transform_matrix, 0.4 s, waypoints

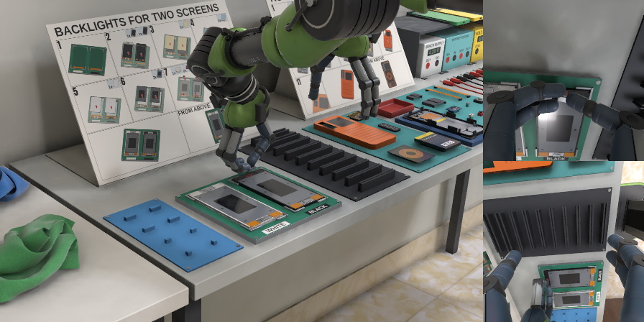R 438 -97 939, 0 0 -100, -100 -1 0, 115, tips 0 -66 146, 12 65 147, -12 65 147. L 509 69 826, 0 -4 -100, 0 -100 4, 4, tips 0 12 129, 12 -6 129, -12 -12 131. Base. Camera -379 924 1366, 67 -63 -39, -68 -73 3
right matrix: 0.007 -1.000 -0.001 0.438 -1.000 -0.007 -0.002 -0.097 0.002 0.001 -1.000 0.939; gripper: 0.115; thumb: 0.000 -0.066 0.146; index: 0.012 0.065 0.147; middle: -0.012 0.065 0.147
left matrix: 1.000 0.000 -0.001 0.509 0.000 -0.999 -0.037 0.069 -0.001 0.037 -0.999 0.826; gripper: 0.004; thumb: 0.000 0.012 0.129; index: 0.012 -0.006 0.129; middle: -0.012 -0.012 0.131
base: 0.000 0.000 0.000

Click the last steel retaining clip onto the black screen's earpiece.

right thumb: 0.000 -0.067 0.146; index: 0.012 0.066 0.147; middle: -0.012 0.066 0.147
left matrix: 0.997 0.073 0.001 0.510 0.073 -0.997 -0.038 0.070 -0.002 0.038 -0.999 0.820; gripper: 0.000; thumb: 0.000 0.008 0.127; middle: -0.012 -0.007 0.128
